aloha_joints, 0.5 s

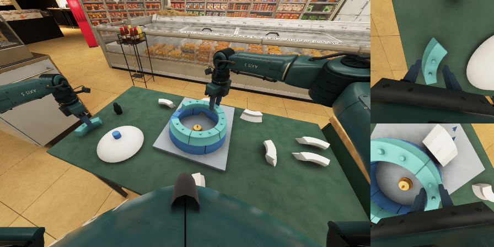R joints 97 21 -104 64 -79 83 2, 580 -139 117, 0 -1 -100, 64 -77 1, 32. L joints 90 54 -106 56 -80 77 -34, 538 485 48, 0 -1 -100, -57 -82 1, 54. Torso joints 371. Base. Head 0 46. Camera 110 0 480, 70 0 -72, 0 -100 0
[1.578, 0.950, -1.858, 0.981, -1.402, 1.344, -0.594, 0.49, 1.697, 0.366, -1.813, 1.122, -1.384, 1.451, 0.040, 0.29, 0.371, 0.000, 0.000, 0.000, 0.000, 0.799]

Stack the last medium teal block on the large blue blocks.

[1.559, 0.946, -1.857, 0.973, -1.400, 1.325, -0.598, 0.49, 1.691, 0.362, -1.814, 1.116, -1.386, 1.446, 0.038, 0.00, 0.371, 0.000, 0.000, 0.000, 0.001, 0.799]
